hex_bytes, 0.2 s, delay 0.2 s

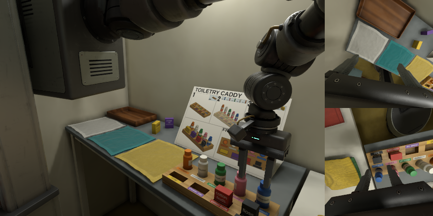R 214 280 399, 0 100 0, -72 0 69, 45. L -310 105 1092, 0 100 0, 87 0 -49, 110. Camera 1219, 0 27 96, 100 1 0

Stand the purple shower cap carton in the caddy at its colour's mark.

6148857FA8007F8721969800800800800800800000
